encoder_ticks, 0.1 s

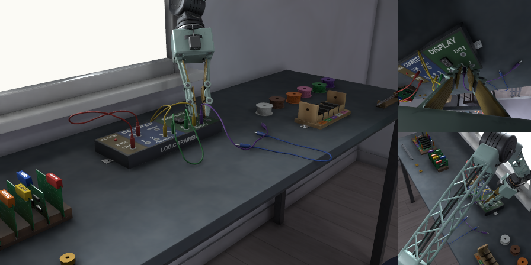R joints 67 62 85 34 58 -146, 483 -662 69, 32 47 -83, -82 58 1, 21. Torso joints 224. Camera 1311 154 466, -66 -65 -37, -70 71 -1
2812,2753,3014,2434,2712,381,21,224

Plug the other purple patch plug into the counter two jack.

2814,2744,3021,2438,2715,375,30,224
